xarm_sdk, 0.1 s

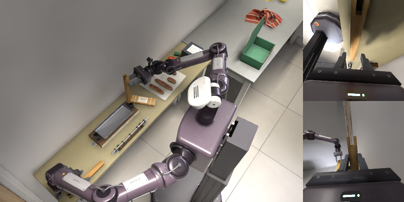R 525 -109 1073, 35 93 11, 94 -35 0, 28. L 483 389 858, -9 -57 -82, 99 -16 0, 46. Base. Camera -26 623 2230, 27 -49 -83, -86 -51 2
right.set_servo_cartesian([525.0, -109.3, 1073.5, -1.4, -83.4, -109.0])
right.set_gripper_position(213)
left.set_servo_cartesian([483.0, 388.7, 858.1, -180.0, 35.0, 80.8])
left.set_gripper_position(353)
base.move(0.0, 0.0, 0.0)

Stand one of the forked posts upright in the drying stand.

right.set_servo_cartesian([521.1, -115.4, 1064.9, -6.0, -80.7, -104.1])
right.set_gripper_position(148)
left.set_servo_cartesian([483.0, 388.9, 858.3, -180.0, 35.0, 80.8])
